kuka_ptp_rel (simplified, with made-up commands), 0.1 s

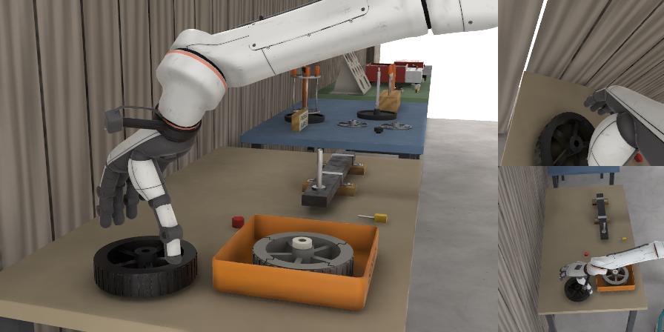R joints -18 52 55 -44 52 38, 868 202 67, 0 0 -100, 96 -29 0, 136, tips 22 -29 168, 30 162 169, 6 162 169, -18 163 165, -40 159 137. Torso joints 491. Camera 269 808 382, 54 -81 -24, -83 -55 0

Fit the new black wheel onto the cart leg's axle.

PTP_REL {A1 -0.03, A2 -0.16, A3 1.20, A4 -0.25, A5 -1.05, A6 1.09}
SET_thumb({thumb_x 0.2, thumb_y -1.9, thumb_z -1.9})
SET_index({index_x -0.1, index_y 1.7, index_z -1.4})
SET_middle({middle_x 0.0, middle_y 1.6, middle_z -1.0})
SET_ring({ring_x 0.0, ring_y 2.0, ring_z -2.0})
SET_little({little_x 0.0, little_y 1.2, little_z -0.6})
